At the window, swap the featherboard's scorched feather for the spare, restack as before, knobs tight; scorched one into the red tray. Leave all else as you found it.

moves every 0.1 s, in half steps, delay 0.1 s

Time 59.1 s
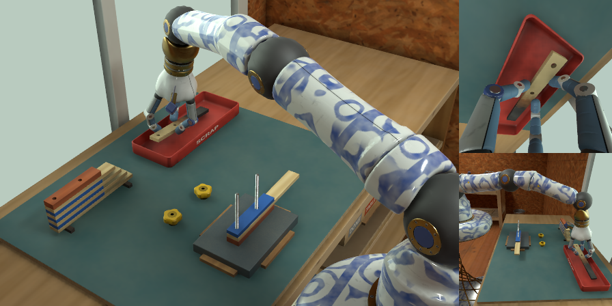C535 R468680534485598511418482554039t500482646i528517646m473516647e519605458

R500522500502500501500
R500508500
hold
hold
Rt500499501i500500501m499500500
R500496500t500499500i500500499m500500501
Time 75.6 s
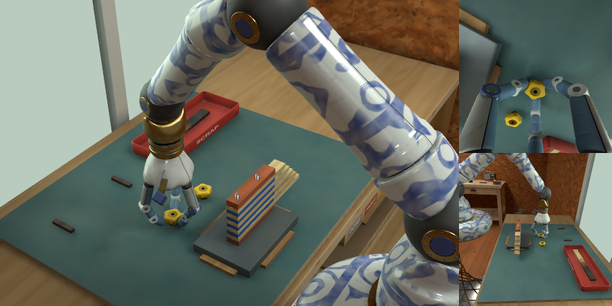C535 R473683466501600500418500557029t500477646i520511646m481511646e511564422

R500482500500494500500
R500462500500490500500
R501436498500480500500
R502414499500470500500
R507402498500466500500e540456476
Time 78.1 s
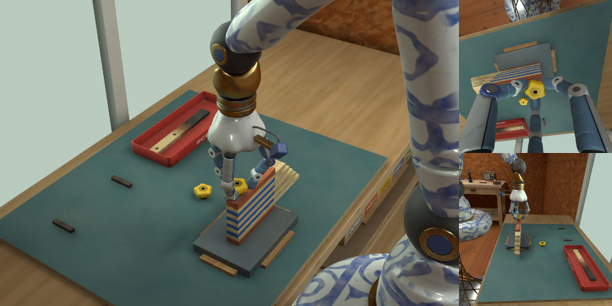C535 R503652449501600501403501478029t500477646i520511646m480511646e547538404

R500508500500508500500
R500504500500546500500
R500500500499586502500
R500500500499606502500
R498500499500602500500
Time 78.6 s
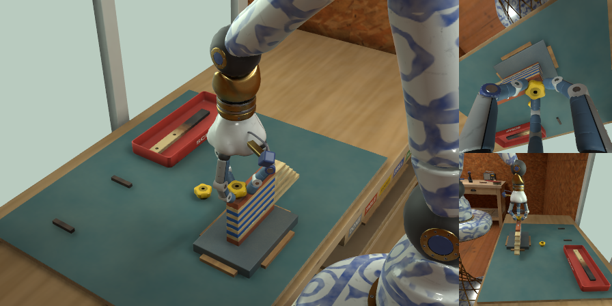C535 R503654449500600500402500522029t500478646i520511646m480511646e546539404

R498500499500562500500t500507498i488496495m510495496
hold
hold
R500500500500500500500
hold
Rt500505498i491497497m508496497
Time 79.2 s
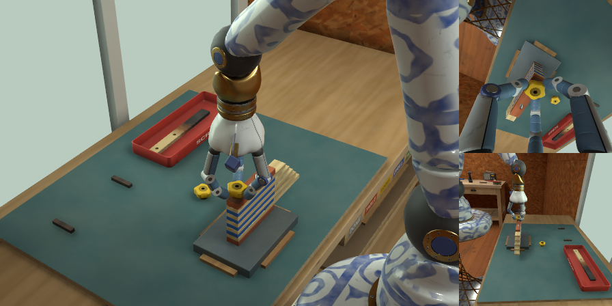C535 R503653449500600500418500557031t500477646i520511646m479512646e546539404

Rt500502499i497499499m503499499
R498498499t500499500i501500500m499500500
Rt500499500i501501500m499501500
R496498499t500498500i502501500m499501500
R482498497t500498500m498501500
R464500496t500494500i505503500m495503500
R448500502t500492500i508505500m493505500
R445500512t500494499m494504500
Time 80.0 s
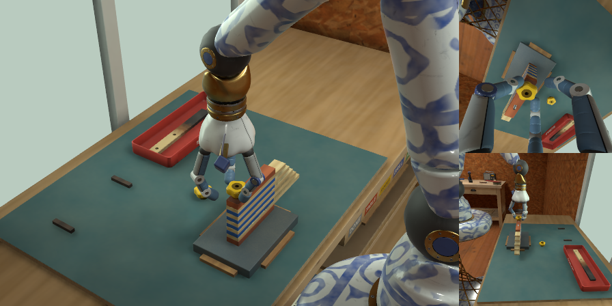C535 R496653448501600500418501557046t500465648i525514646m474514647e541540405

R461502535
R487502553
R521500558t500504499
R554502552
R563502513
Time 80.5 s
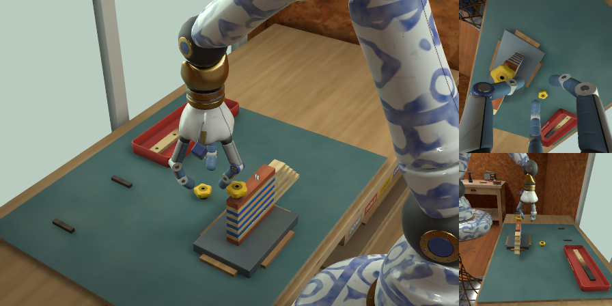C535 R495653460501600500418501557049t500471644i530517646m471517647e537542410

R548500476500498500500t500493502
R521500454t500495501
R495500445t500495501
R465500455
R446500477
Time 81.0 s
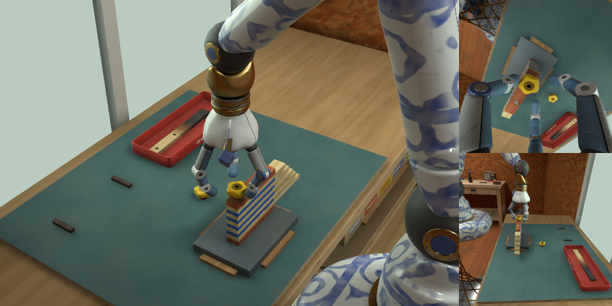C535 R498653449500600500418500557055t500461647i530517646m471517647e542540405

R453502512t500503500
R470500539t500504500
R499500554t500506500
R531500561t500507500
R558500539
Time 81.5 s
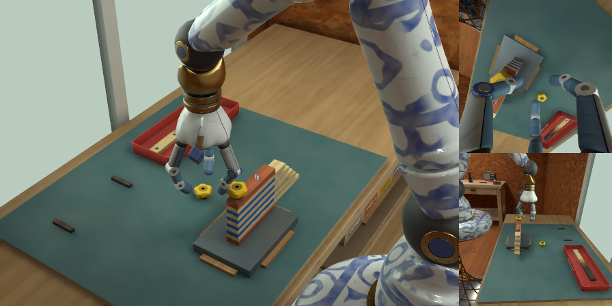C535 R492653458501600500418501558048t500471646i530517646m471517647e537543410

R560500500
R541500466t500494501
R516500449t500493501
R484502446t500493501
R454502456
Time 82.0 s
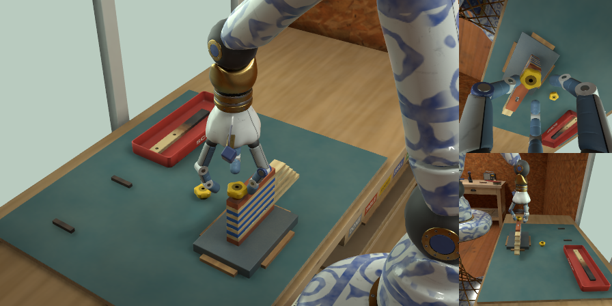C535 R500653451500600500418500557054t500462647i530517646m471517647e543540406

R447500489
R454500523t500503499e462516510
R481500547t500505499
R509500558t500507499
R543500556t500507499
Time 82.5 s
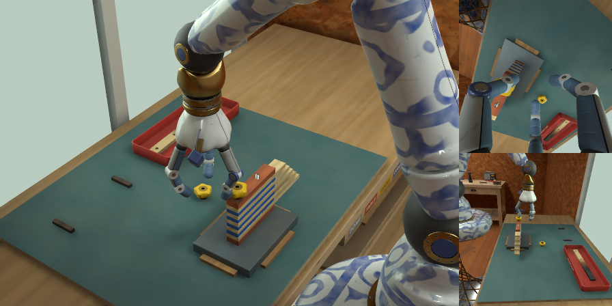C535 R490653456501600500418501558050t500469646i530517646m471517647e536543408

R563502528
R554500486t500495501
R535500458t500494501
R504500447t500495501
R472500444t500496501
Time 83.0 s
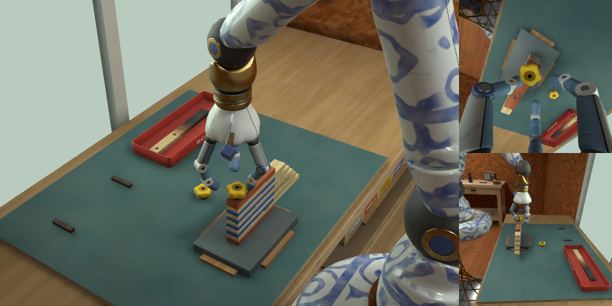C535 R501654453500600500418500557053t500464647i530517646m471517647e543540406

R450500470
R448502502
R464502532t500503499
R487500553t500505499
R521500558t500507499
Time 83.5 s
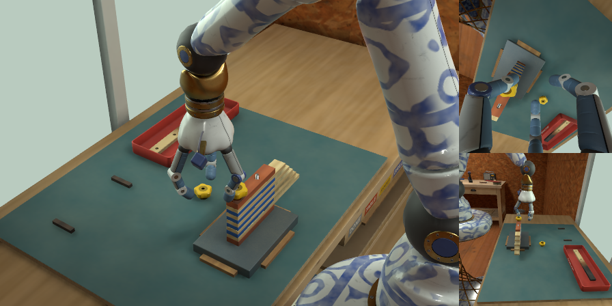C535 R490654453501600500418501558054t500463647i530517646m471517647e536543408

R552502552
R561502513
R550500477t500495501
R522500452t500495501
R493500442t500494501
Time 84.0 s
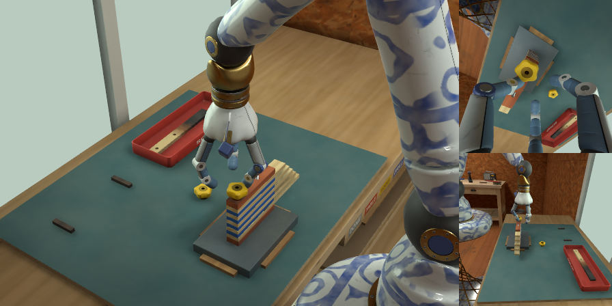C535 R501654455500600500418500557051t500467646i530517646m471517647e542540407

R463500452
R446500479
R453500514
R470500539t500503500
R499500554t500505499
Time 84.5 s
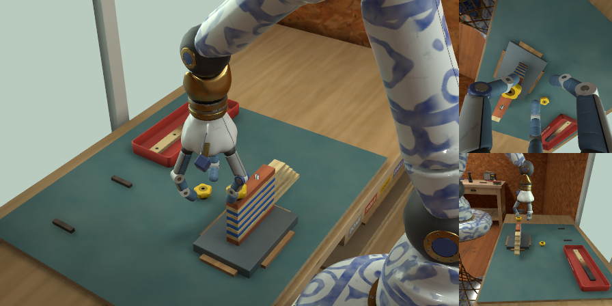C535 R490654451501600499418501557055t500461647i530517646m471517647e537542407

R531500561t500506499
R558502539
R560502500t500495501
R539500465t500495501
R515500448t500494502
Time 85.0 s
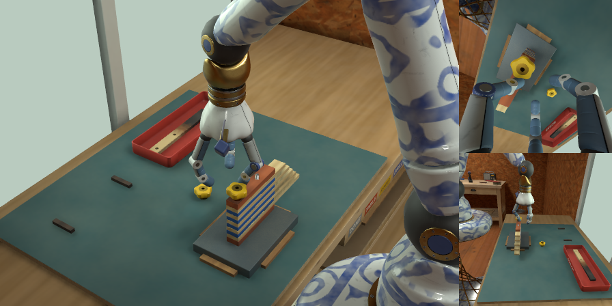C535 R501654457500600500418500557050t500469646i530517646m471517647e542541408

R482500445t500495502
R456500457t500498501
R449500490t500501500
R454500523t500503499
R479500546
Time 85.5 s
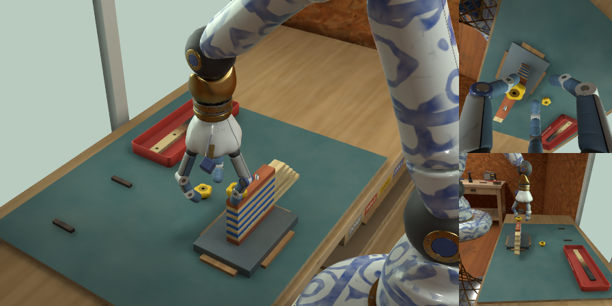C535 R492654450501600500418501557056t500459648i530517646m471517647e538542407

R508500560t500507498
R542500559t500510498
R566504545t500511498
R571508491
R558506435501486502500t500488504
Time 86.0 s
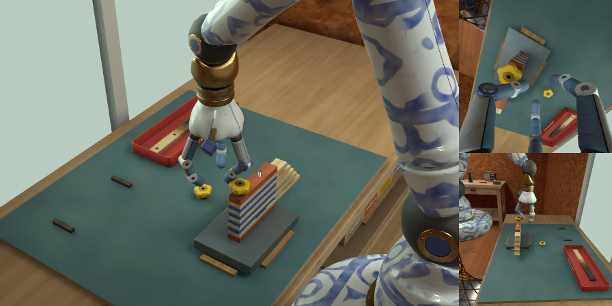C535 R499654458501600500419501559041t500482641i530517646m471517647e541541408

R529502433500450500500t500483506
R511504453499410498500t500471510
R505504466499394498500t500463513
R508508471497400497500t500458513
R508512477499436498500t500458510
